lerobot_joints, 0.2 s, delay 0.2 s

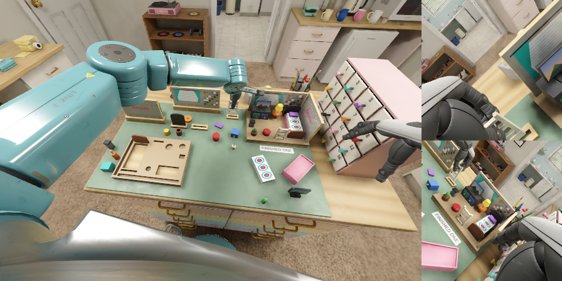R joints 94 85 -84 133 -107 61 -147, 416 -300 197, 0 0 -100, 94 34 0, 96, tips 15 -12 123, 21 106 124, 4 106 125. L joints 94 8 -107 63 58 -60 77, 648 49 86, 0 0 -100, -99 -12 0, 1, tips 15 -40 124, 23 -56 125, 6 -57 125. Torso joints 317. Base. Head 14 54. Camera 136 18 523, 57 14 -81, 24 -97 0
{"right_j1.pos": 94.4, "right_j2.pos": 85.0, "right_j3.pos": -84.0, "right_j4.pos": 133.3, "right_j5.pos": -106.7, "right_j6.pos": 60.8, "right_j7.pos": -146.7, "right_grip.pos": 100, "right_thumb_x.pos": 15.0, "right_thumb_y.pos": -12.0, "right_thumb_z.pos": 123.1, "right_index_x.pos": 21.2, "right_index_y.pos": 105.6, "right_index_z.pos": 124.2, "right_middle_x.pos": 4.0, "right_middle_y.pos": 106.3, "right_middle_z.pos": 125.3, "left_j1.pos": 94.5, "left_j2.pos": 7.8, "left_j3.pos": -106.6, "left_j4.pos": 62.9, "left_j5.pos": 58.4, "left_j6.pos": -60.1, "left_j7.pos": 76.8, "left_grip.pos": 1, "left_thumb_x.pos": 14.9, "left_thumb_y.pos": -40.4, "left_thumb_z.pos": 124.4, "left_index_x.pos": 23.3, "left_index_y.pos": -56.3, "left_index_z.pos": 125.2, "left_middle_x.pos": 5.8, "left_middle_y.pos": -56.8, "left_middle_z.pos": 124.8, "t1.pos": 317.3, "forward.pos": 0.0, "left.pos": 0.0, "turn_left.pos": 0.0, "pan.pos": 14.1, "tilt.pos": 53.9}

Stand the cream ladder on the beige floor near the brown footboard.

{"right_j1.pos": 94.4, "right_j2.pos": 85.0, "right_j3.pos": -84.0, "right_j4.pos": 133.3, "right_j5.pos": -106.8, "right_j6.pos": 60.8, "right_j7.pos": -146.7, "right_grip.pos": 100, "right_thumb_x.pos": 15.0, "right_thumb_y.pos": -12.0, "right_thumb_z.pos": 123.1, "right_index_x.pos": 21.2, "right_index_y.pos": 105.6, "right_index_z.pos": 124.3, "right_middle_x.pos": 4.0, "right_middle_y.pos": 106.3, "right_middle_z.pos": 125.3, "left_j1.pos": 100.8, "left_j2.pos": 22.8, "left_j3.pos": -109.0, "left_j4.pos": 87.6, "left_j5.pos": 55.7, "left_j6.pos": -64.5, "left_j7.pos": 85.1, "left_grip.pos": 0, "left_thumb_x.pos": 17.0, "left_thumb_y.pos": -54.2, "left_thumb_z.pos": 119.5, "left_index_x.pos": 22.0, "left_index_y.pos": -49.3, "left_index_z.pos": 122.5, "left_middle_x.pos": 5.5, "left_middle_y.pos": -50.7, "left_middle_z.pos": 122.0, "t1.pos": 317.4, "forward.pos": 0.0, "left.pos": 0.0, "turn_left.pos": 0.0, "pan.pos": 14.1, "tilt.pos": 53.9}
